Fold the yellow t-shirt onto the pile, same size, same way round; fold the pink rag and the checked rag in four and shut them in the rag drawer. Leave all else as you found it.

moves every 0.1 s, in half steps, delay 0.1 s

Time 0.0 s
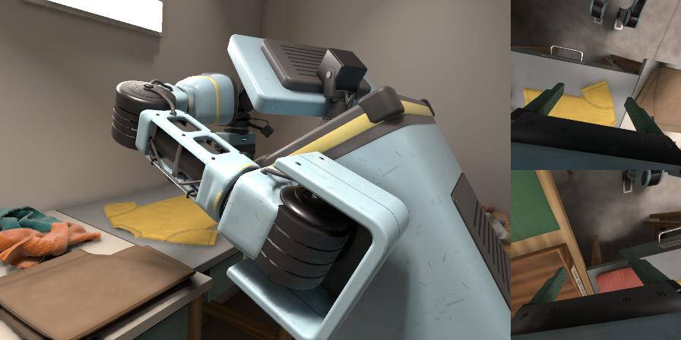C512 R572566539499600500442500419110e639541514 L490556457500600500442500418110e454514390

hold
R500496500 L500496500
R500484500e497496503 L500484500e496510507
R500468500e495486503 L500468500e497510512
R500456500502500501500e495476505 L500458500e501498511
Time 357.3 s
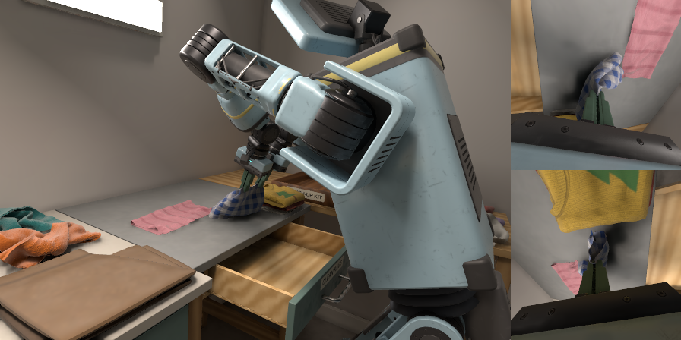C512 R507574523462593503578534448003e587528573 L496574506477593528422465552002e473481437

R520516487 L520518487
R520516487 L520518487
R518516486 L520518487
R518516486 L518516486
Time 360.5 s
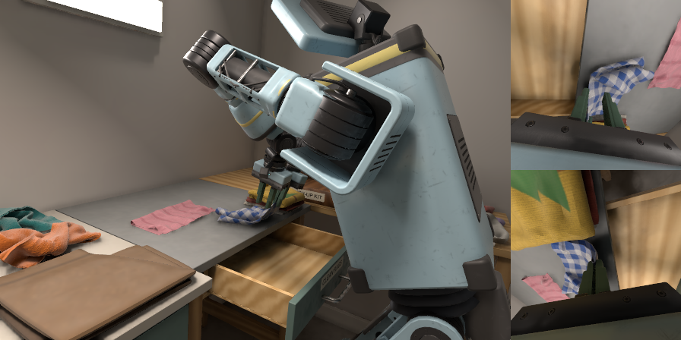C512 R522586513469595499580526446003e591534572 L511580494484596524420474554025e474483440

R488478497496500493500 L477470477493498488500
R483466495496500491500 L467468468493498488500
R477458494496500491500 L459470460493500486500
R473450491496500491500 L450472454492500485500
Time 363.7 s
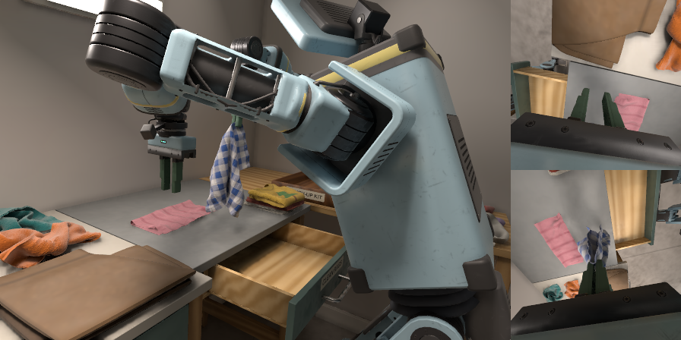C512 R487521488492599488584500445003e545493545 L454559438500600500416500555025e459490363

hold
hold
hold
hold
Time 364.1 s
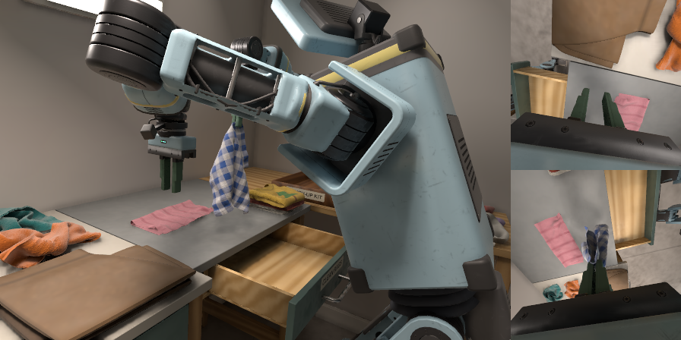C512 R487521488492599488584500445003e545493545 L454559438500600500416500555025e459490363

hold
hold
hold
hold
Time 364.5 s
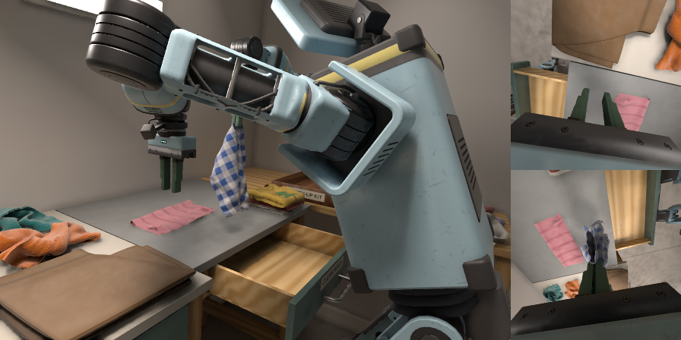C512 R487521488492599488584500445003e545493545 L454559438500600500416500555025e459490363

hold
hold
hold
hold
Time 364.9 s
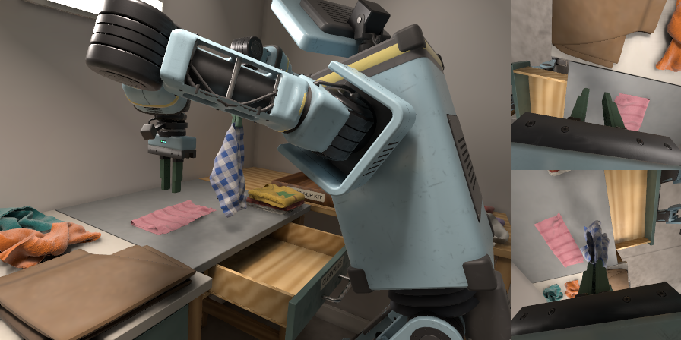C512 R487521488492599488584500445003e545493545 L454559438500600500416500555025e459490363

hold
hold
hold
hold
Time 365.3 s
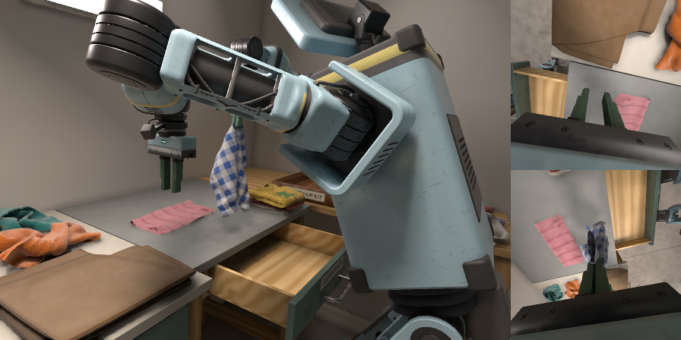C512 R487521488492599488584500445003e545493545 L454559438500600500416500555025e459490363

hold
hold
hold
hold
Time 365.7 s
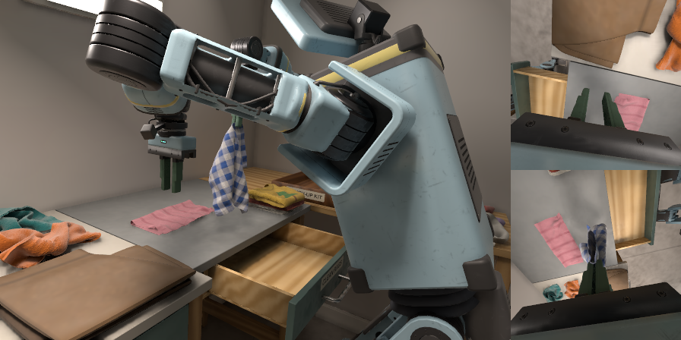C512 R487521488492599488584500445003e545493545 L454559438500600500416500555025e459490363

hold
hold
hold
hold
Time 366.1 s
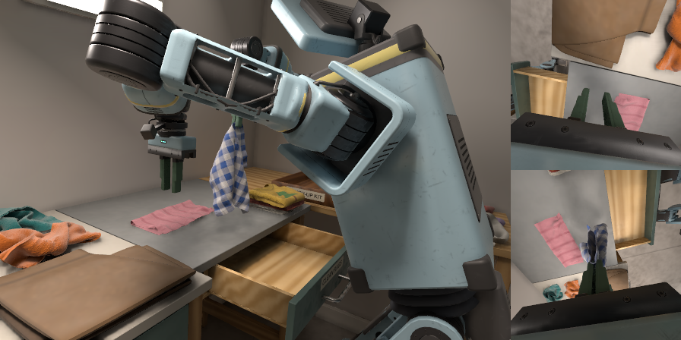C512 R487521488492599488584500445003e545493545 L454559438500600500416500555025e459490363

hold
hold
hold
hold
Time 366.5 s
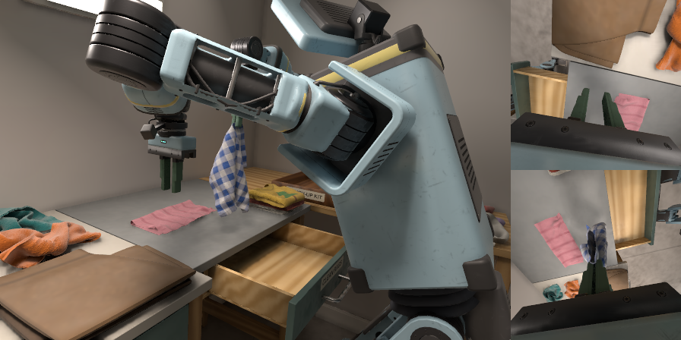C512 R487521488492599488584500445003e545493545 L454559438500600500416500555025e459490363

R494502492499506498500
R488504482499512498500
R483506477501516498500
R484508475501520498500
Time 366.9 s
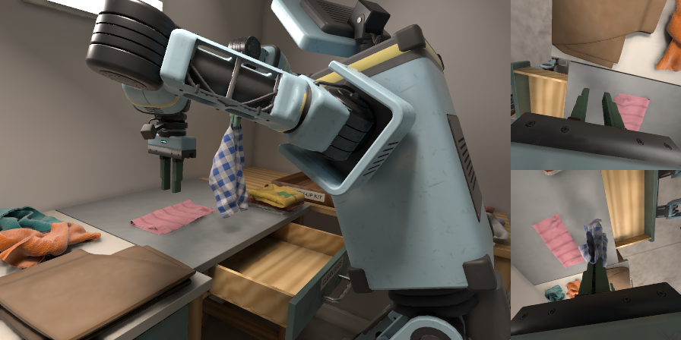C512 R486522485493599488580499441003e543493544 L454559438500600500416500555025e459490363

R486510476501522496500
R485512477499524496500
R487514480499526498500
R490518483499528496500
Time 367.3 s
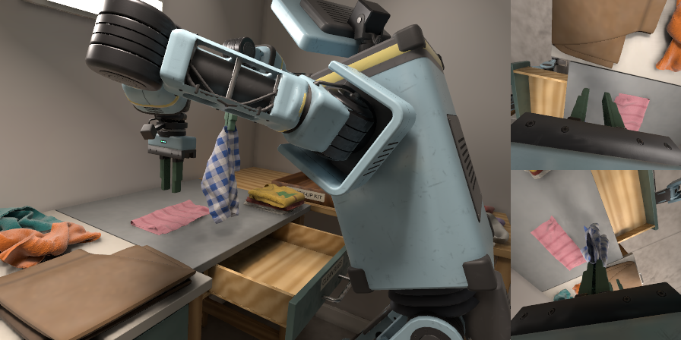C512 R483524480494599490569497428003e540492539 L454559438500600500416500555025e459490363

R495522488501526496500
R497524495501524496500
R503530503499518498500e504508509
R508536508498512499500
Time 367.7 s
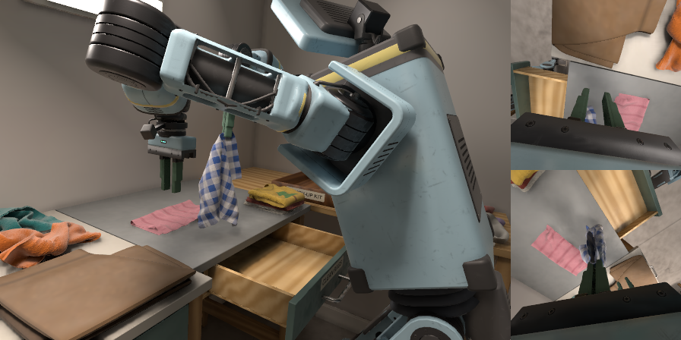C512 R482529478494599491554496416003e538494536 L454559438500600500416500555025e459490363

R514542516500508500500
R515544521501508498500
R517546523499508498500
R519546524498508499500
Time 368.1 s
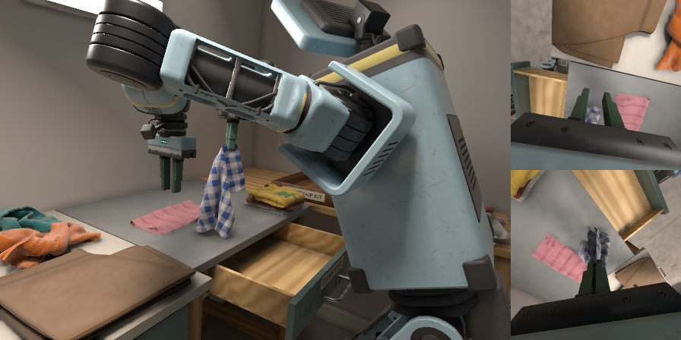C512 R484538482495599491548495413003e540498541 L454559438500600500416500555025e459490363

R519544524500504500500
R519544524500498500500
R519542524500496500500
R520542526500496500500
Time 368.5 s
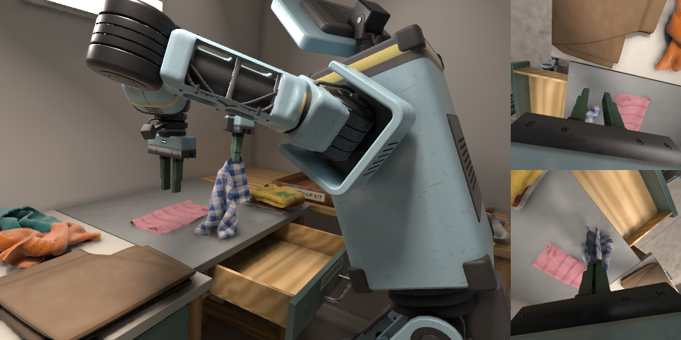C512 R488548487494599490547494412003e544504547 L454559438500600500416500555025e459490363

R519542528502496501500e522516525
R519540528502494501500
R521538528
R521540528500496500500
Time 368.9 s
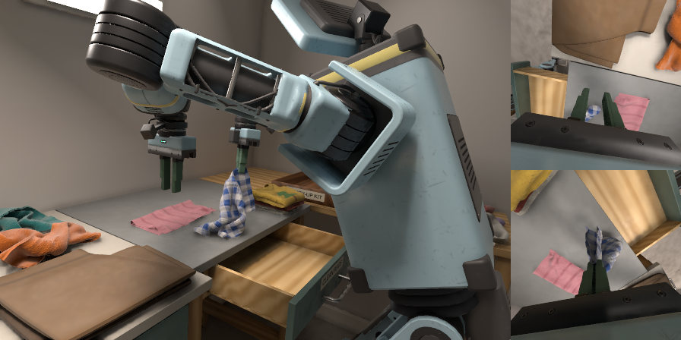C512 R492557493494599491550495414003e549508553 L454559438500600500416500555025e459490363

R521540528500492500500
R520540526500488500500
R520540526500486500500
R519538528501486502500
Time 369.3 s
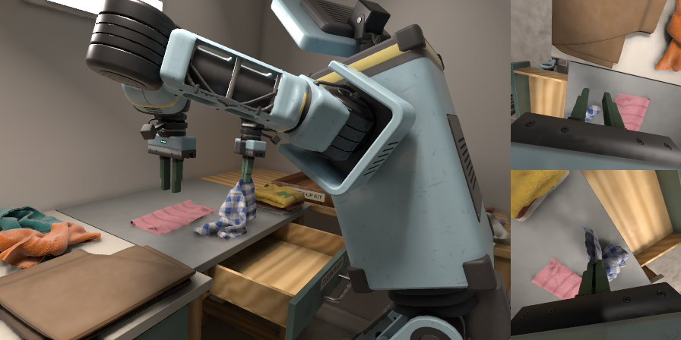C512 R497566499495599491556495417003e555514558 L454559438500600500416500555025e459490363

R521536528501486502500
R519534528501486502500
R518534526500488500500
R518532526500488500500e525508515
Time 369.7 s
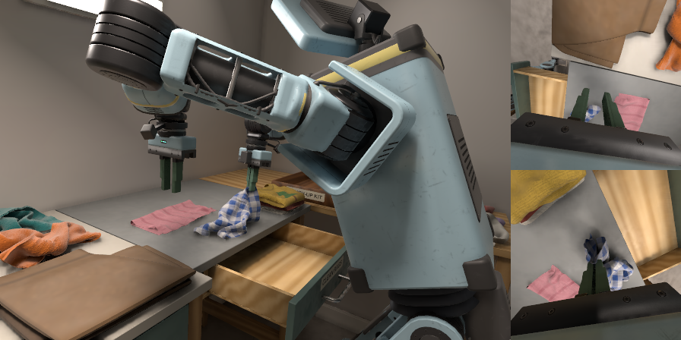C512 R501573505494599491565497424003e561518562 L454559438500600500416500555025e459490363

R519532524502488501500
R519530524501488502500
R517528521499488502500
R515526523500488500500
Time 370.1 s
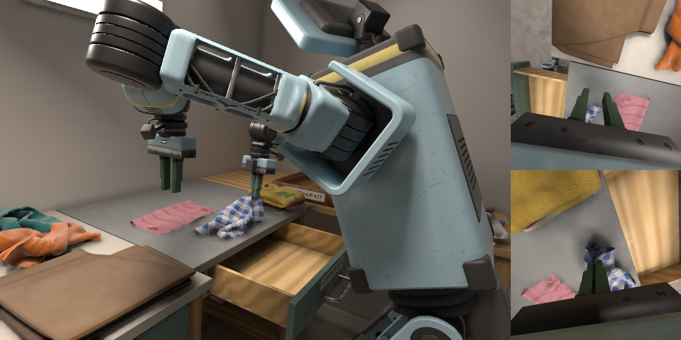C512 R505580510494599491571498430003e566521566 L454559438500600500416500555025e459490363

R515526521502488501500
R514524518502490501500
R512520516499490502500
R510518515499492502500
